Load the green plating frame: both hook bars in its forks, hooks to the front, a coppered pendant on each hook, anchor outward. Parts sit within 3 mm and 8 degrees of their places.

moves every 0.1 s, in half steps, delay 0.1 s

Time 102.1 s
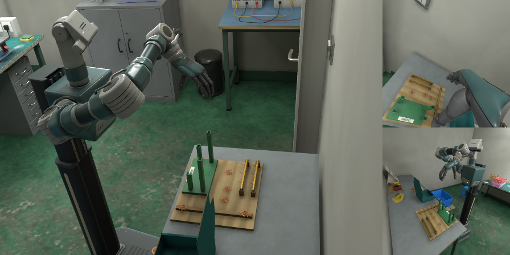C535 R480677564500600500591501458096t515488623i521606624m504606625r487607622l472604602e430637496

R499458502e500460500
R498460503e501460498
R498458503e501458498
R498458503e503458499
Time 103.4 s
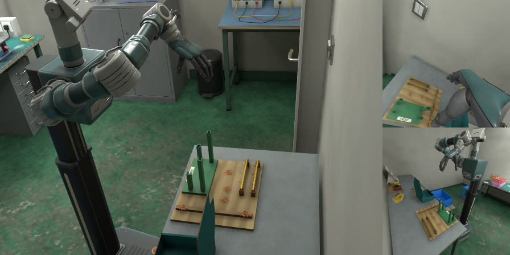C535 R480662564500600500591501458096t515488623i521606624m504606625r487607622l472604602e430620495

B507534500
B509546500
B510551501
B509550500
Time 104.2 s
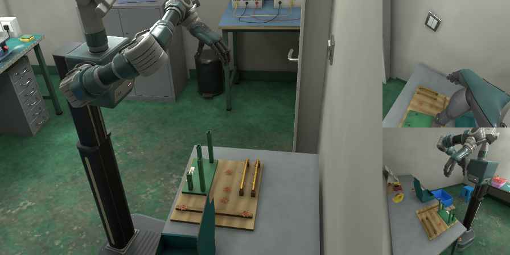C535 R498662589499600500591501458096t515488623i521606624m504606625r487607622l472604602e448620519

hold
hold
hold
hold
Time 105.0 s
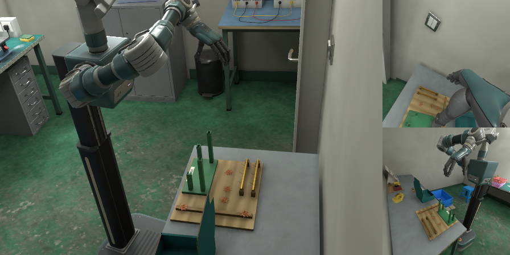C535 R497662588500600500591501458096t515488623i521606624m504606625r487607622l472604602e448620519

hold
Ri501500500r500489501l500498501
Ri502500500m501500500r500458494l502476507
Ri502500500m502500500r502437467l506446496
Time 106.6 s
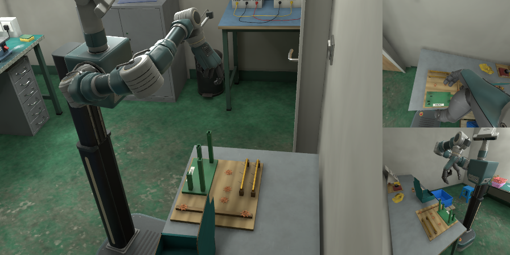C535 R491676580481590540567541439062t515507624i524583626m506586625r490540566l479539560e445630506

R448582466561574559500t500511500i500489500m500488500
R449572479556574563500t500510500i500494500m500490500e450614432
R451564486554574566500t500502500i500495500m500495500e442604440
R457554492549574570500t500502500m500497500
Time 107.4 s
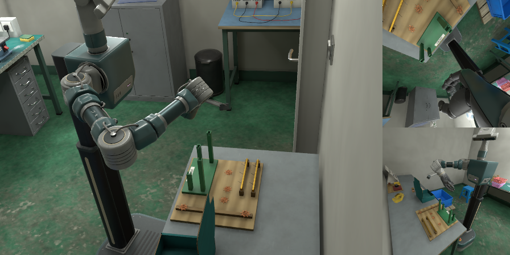C535 R476698573511522597443581488023t516528623i523566624m506567624r490540565l478539559e423669479

R505514503542566580500t499494501i500504501m500503501r500500501l501500501e448542484
R520510502543566583500e456538489
R533510501541564584500t500494501
R547512496541562584500r500500501
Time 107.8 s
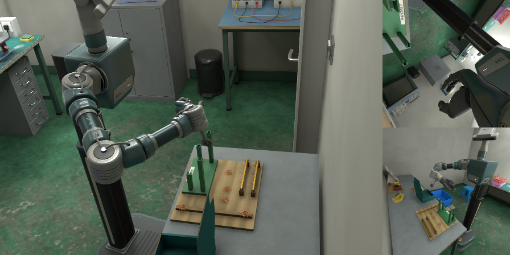C535 R480700573547512588415533541030t515525624i523570625m506569625r490540565l479539560e413679476

R556514493541562584500
R565520487543562583500
R575526483543562583500
R582536479543562583500
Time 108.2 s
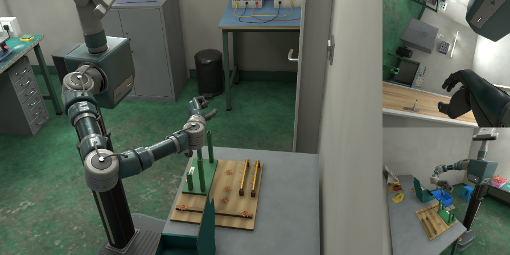C535 R493704570570526566441469575032t515523624i523570625m506570625r490540566l479539560e408686476

R590544479541562584500
R591558478541564584500
R592566479540566583500
R590578479535568583500
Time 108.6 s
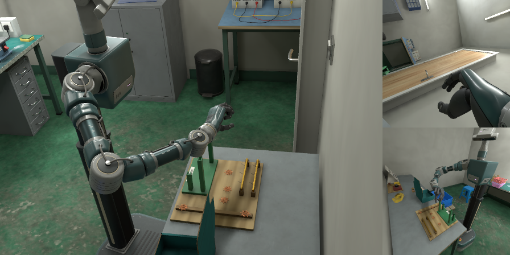C535 R511716564570554546507430571032t515523624i523570625m506570625r490540566l479539560e410692479

R586584481531570582500
R575590486524572582500e563510539
R566592489515576581500e574508548
R548586497504578578500e584506561
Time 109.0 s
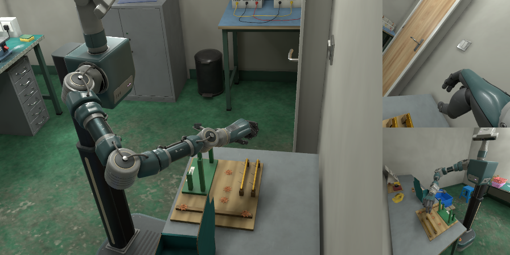C535 R527735559547583530575444536032t515523624i523570625m506570625r490540566l479539560e420694485

R537572499492580575500e594498575
R520556502483572564500e592494581
R508546503476560552500
R499546502479542534500
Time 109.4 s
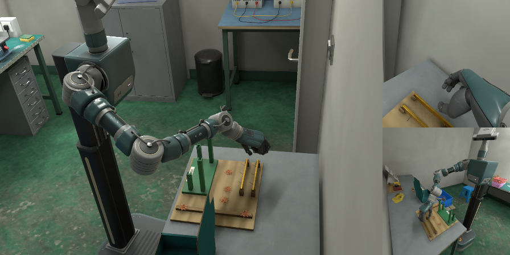C535 R532751558511599510599490490032t515523624i523570625m506570625r490540566l479539560e437694499

R499550502486524517500
R500556500493508507500
R499556502
R501546503
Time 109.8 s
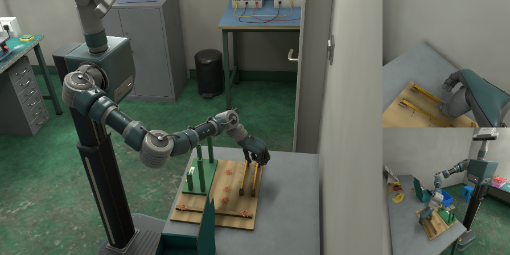C535 R531762557499600501597501475032t515523624i523570625m506570625r490540566l479539560e444697509

R501532503498500499500
R501516503e503502507
hold
hold
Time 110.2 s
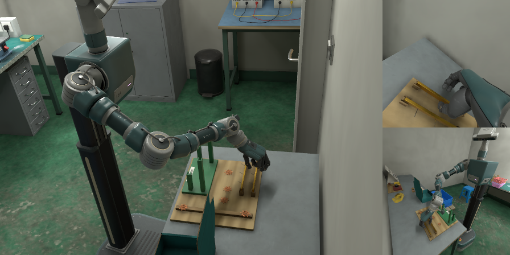C535 R531768557499600500597501475032t515523624i523570625m506570625r490540566l479539560e444700511

hold
hold
hold
R499498504
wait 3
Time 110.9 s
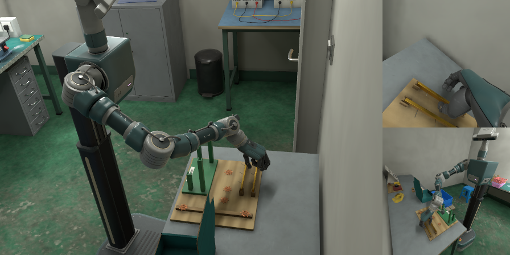C535 R531768557500600500597500475032t515523624i523570625m506570625r490540566l479539560e444700511

R499510502t500503500i500497500m500497500
R499520502t500505500i500495500m500495500
R499526502500502500500t500505500i500495500
R501524503t500504500i500495500m500495500
R499522502t500504500i500495500m500495500
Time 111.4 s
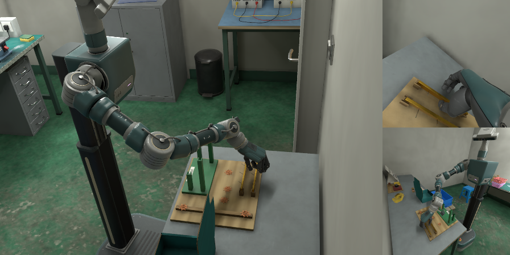C535 R532771557500600500597500475023t515527624i523566625m506566625r490540566l479539560e444702512

R499518502t500504500i500495500m500495500
R499512502t500504500i500495500m500495500
Rt500504500i500495500m500495500
Rt500504500i500494500m500495500
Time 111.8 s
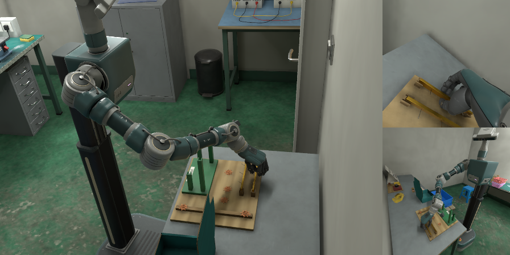C535 R532775557499600500597501474013t515532624i523560626m506560625r490540566l479539560e444704514

Rt500504500i500494500m500495500
Rt500504500i500494500m500495500
Rt499504500i500499499m501500500
Rt500504499i499496499m500498499
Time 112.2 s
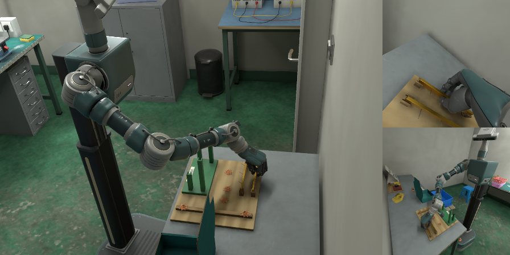C535 R532775557500600500597500474004t516536625i524555626m506555626r490540566l479539560e444704514

Rt501511496i498493497m500494497r500500498l500500498
Rt502517493i498488496m499490495r500500497
Rt502518493i497488495m499490495l500500497
R498496503497500501500t502519493i497487495m499489495r500500497
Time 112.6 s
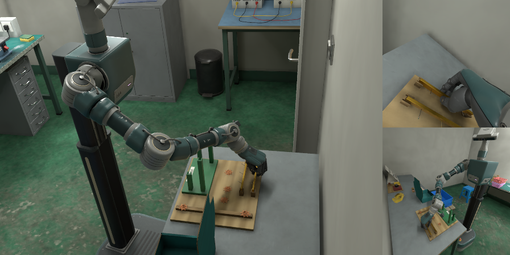C535 R532775557500600500597500474001t515538624i524554626m507554625r490540564l479539558e444704514

R498492503494500501500m499490495r500500497l501500497
R498484503492500502500r500500497
R497472505492498502500r500500497l501501498
R498458506494498501500r500500497l500500498
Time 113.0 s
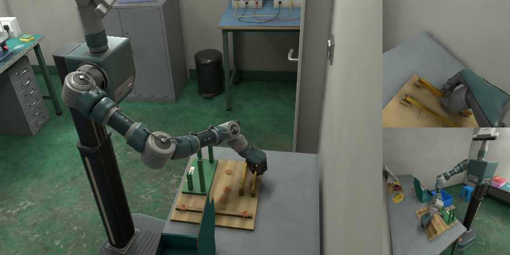C535 R532774557499600496597500474001t515538624i524553626m507554626r491540560l479539555e444703514

R495446504496500502500e511470488
R485434504i497489495r499501498l500500498
R471424507
R449422511500500500500
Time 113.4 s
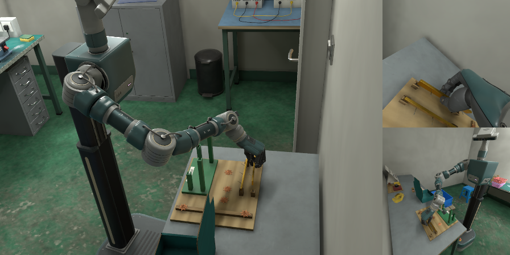C535 R529763558498600494597500475001t515537624i524552626m507553626r490540558l479540553e446698512

R432420514501500498500t503520492r500501499l500501499e480472455
R421420516e479474456
R417420518e481472460
R414422519i497489496r500501499l500501499e484476467
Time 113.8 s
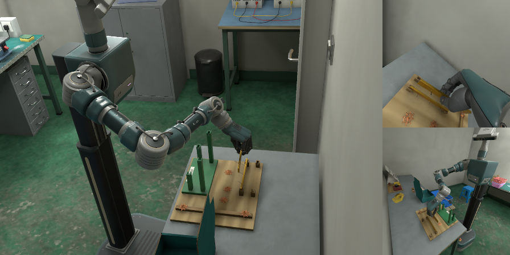C535 R516746560499600495597499475001t515537624i524553626m507554626r490541557l478541552e442693503

R414422519502500501500e486474471
R412430522e487480476
R408438524e491480482
R402454530e496490492
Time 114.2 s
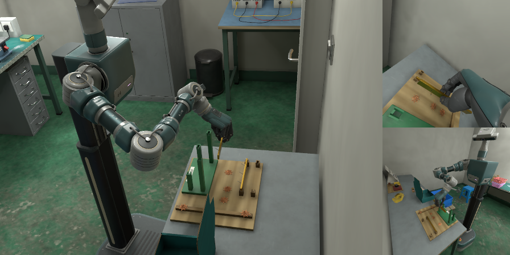C535 R498732563500600496597499475001t515538624i524553626m507554626r490542556l478542551e439688496

R399474530e495502497
R402504530e493520503
R411532526e489532505
R435564521e482544505
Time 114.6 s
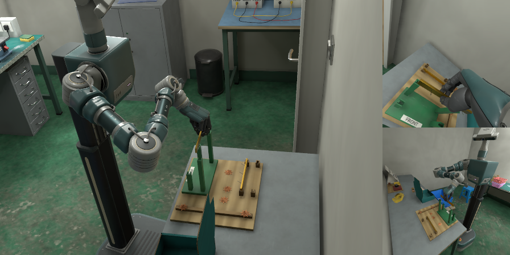C535 R478729568500600496597499475001t515537624i524553626m507554626r490542556l478542551e437688495

R461582514e478546504
R483588507e476542503
R494578505e479532502
R501554503e486520500
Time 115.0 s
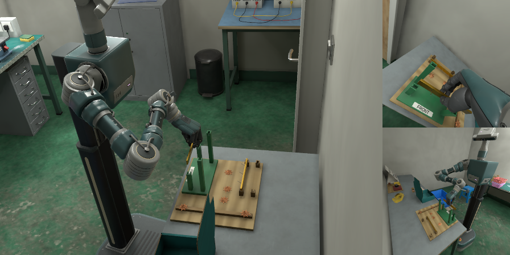C535 R471745570499600495597500475001t515538624i524553626m507554626r490542556l478542551e433697496

R501530503
R499512502
Rt504520492r500501500
hold
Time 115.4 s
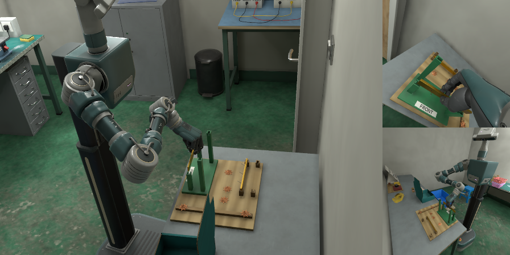C535 R471751570499600496597500475001t515538624i524553626m507554626r490542556l478542551e431701497

hold
R501498503501500498500
R501500503503502495500
R501502503506504495500
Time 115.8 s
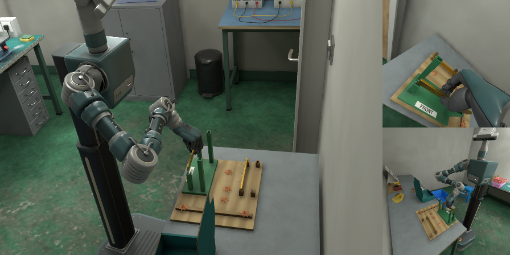C535 R471751570500600496597499475001t516538624i524553626m507553626r490543556l478542551e431701496

R501504503507506493500
R501504503507504493500
R499508504
R499510502
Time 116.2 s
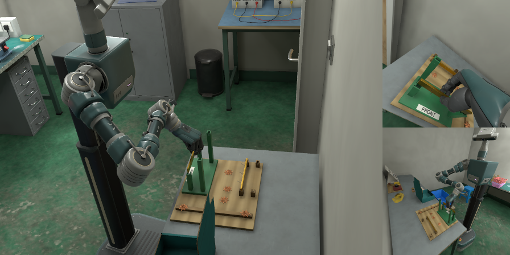C535 R472752570504600501596497472001t516538624i524553626m507553626r490543556l478542551e429702495

R498510499
R498510499
R500510500497502501500
R499510502494502501500
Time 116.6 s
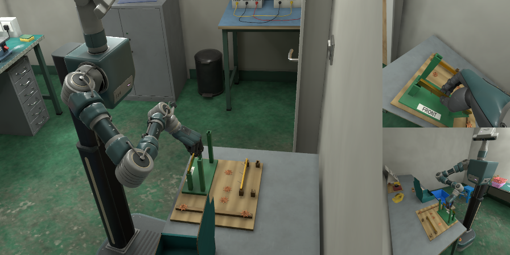C535 R472754570504600501596497472001t516538624i524553626m507553626r490543556l478542551e427703495

R499510504493500500500
R498510506492500502500
R500510507492500502500
R501506506493500503500
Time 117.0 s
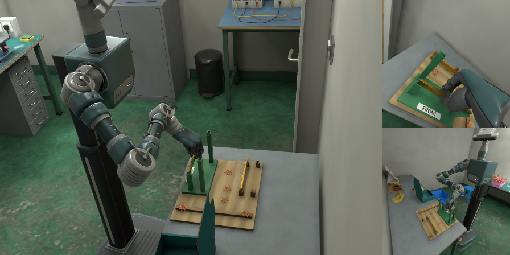C535 R472757570503600497596496471001t516538624i524553626m507554626r490543556l478542551e428705497

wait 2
R499500502
hold
R499502502
hold
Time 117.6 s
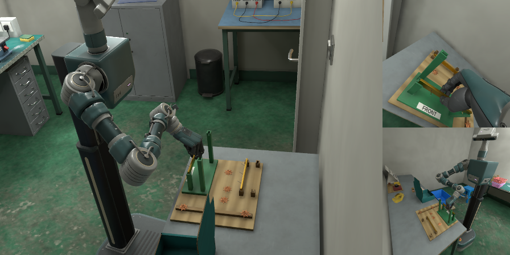C535 R472757570503600495596496472001t516537624i524553626m507553626r490543556l478542551e430705498

R499502502
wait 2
Rt502510497i498494498m499495498
Rt501500500i500499500m500499500
Rt500499500i500501500m500501500
R499500502500500500500t500499500i500502500m500502500
R498494503t500499500i500503500m500503500e503490492
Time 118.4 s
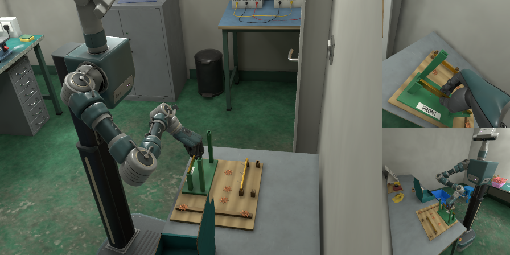C535 R472757570502600495596496472004t516535625i524554626m507554626r490543556l478542551e429705498

R499486502502498501500t500498500i500503500m500503500
R503474502505496503500t500492499i500510499m500509499r500499504l500499503
R512464501508496503500t500492499i499511499m500510499
R534460497506496502500t500495500r500498507l501498506
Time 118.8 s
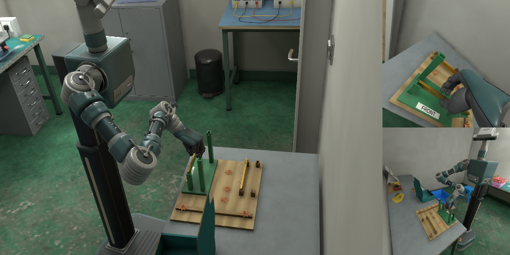C535 R472754570501600497596498473015t516530624i524560626m506561625r490542558l478541552e430703497

R557466491504496501500i500504500l500499504
R583482485503496499500r499500503l500500503e516466491
R599500480503496499500r500500502l500500502e518472498
R606516476502498497500r500500502e517484504
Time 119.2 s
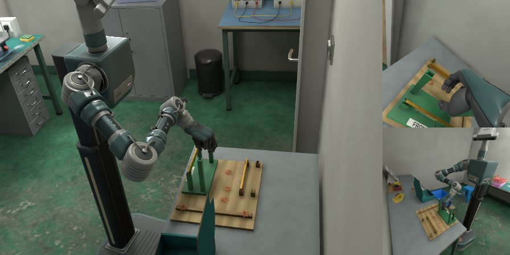C535 R485749568501600500597499476024t516527624i524567625m507567625r490541564l478540557e432697495

R607528475502498497500e515496510
R605538475t499500500r500499501l501500501e519500518
R601542477501500498500e527502528
R589548481499504502500
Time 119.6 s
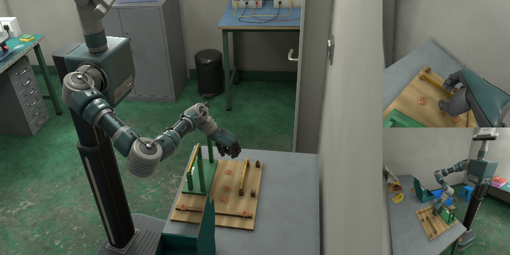C535 R507755563501600502597499477024t515527625i524567625m507567625r490540566l479540559e436695497

R572552487496504502500
R543556493
R520554499
R503542502
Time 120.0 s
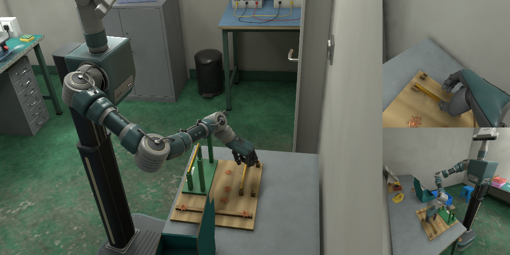C535 R520765560500600500597500475024t515527625i524567625m507567625r490540566l479540559e441698505

R499528502
hold
hold
hold
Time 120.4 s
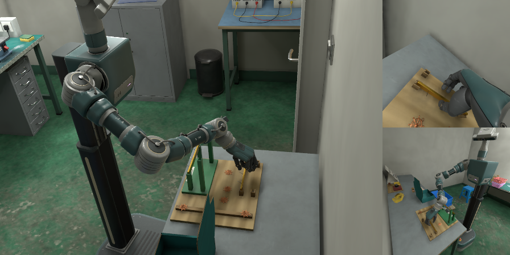C535 R521770560500600500597500475024t515527625i524567625m507567625r490540566l479540559e440701507

R499500504
hold
R498506503t500506500i500495500m500496500
R498516503499502502500
R498524503t500505500i500495500m500496500
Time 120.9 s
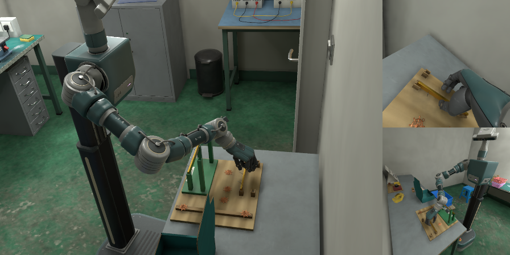C535 R521771560500600500597500475019t515530625i524564626m507565625r490540566l479540559e440701507

R498524503t500505500i500495500m500496500e502506508
R499516502t500505500i500495500m500496500
R500508500t500505500i500494500m500496500
Rt500505500i500494500m500495500
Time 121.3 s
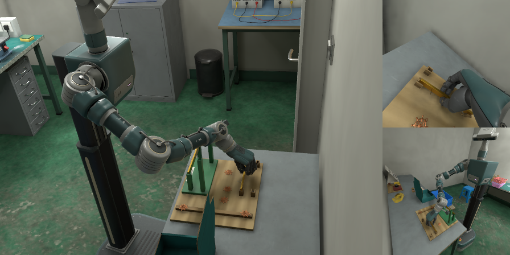C535 R521775560500600500597500474008t515536625i524558626m506560625r490540566l479540559e441703508

Rt500500499i500494500
Rt500500499i499499499m500495500
Rm500495500
Rt500501500m500495500
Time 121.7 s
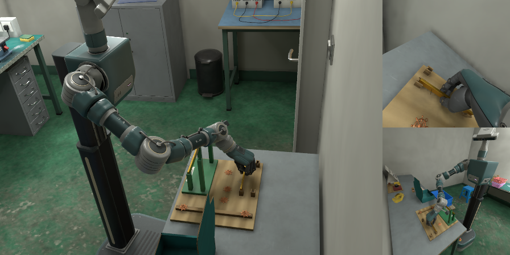C535 R521776560500600500597500474004t515536624i524555626m507555625r490540566l479540559e441703509

Rt501508498i499494499m499498498
Rt501516495i499490498m499495496r500500497l500500498
Rt502521492i498488496m499492494
R498498503r500500497l501500497
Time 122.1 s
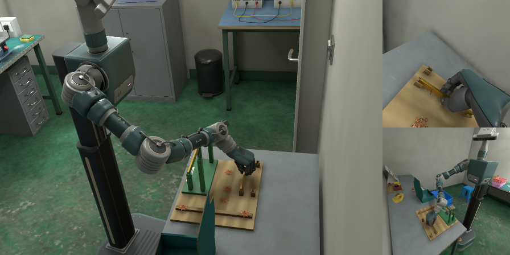C535 R521776560500600500597500474001t515537624i524553626m506554625r490540564l479540558e441703509

R499496504497500501500i497488495m499491496r500500497
R499488504494500501500m499492496r500500497l501501498
R499478504491500503500r500500497l500500498
R498466506492500502500
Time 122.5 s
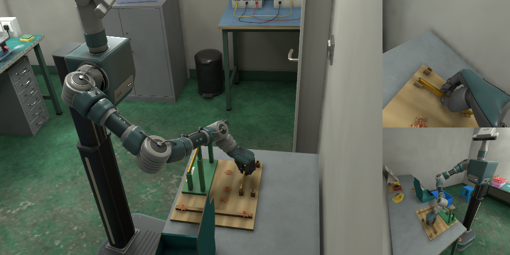C535 R521775560499600498597500474001t515537624i525553626m506554625r490540561l479540555e441703509

R498454506494498501500r500501497l500500498
R492440504
R484424501e504462476
R468414504r499501498l500501498e498458467
